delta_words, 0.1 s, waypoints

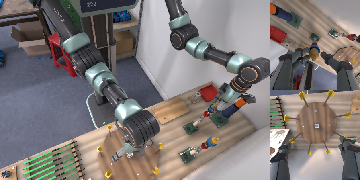R 47 595 134, 0 100 0, 90 0 45, 126, tips 0 -75 146, 12 74 147, -12 74 147. L 413 560 320, 0 100 0, -56 0 -83, 29, tips 0 24 146, 12 -22 147, -12 -22 146. Base. Camera 1633, 7 82 56, 100 -9 0

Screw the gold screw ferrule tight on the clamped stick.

R right 0 tipaway 0 L right 1 ccw 38 close 12t500493500i500506500m500505500 B500500500
